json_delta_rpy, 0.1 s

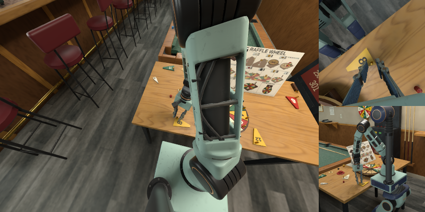R 304 106 36, -18 7 -98, 38 93 0, 30. Base. Camera -14 151 660, 50 12 -86, 24 -97 0

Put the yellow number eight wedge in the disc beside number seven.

{"arm": {"grip": 0.00}}
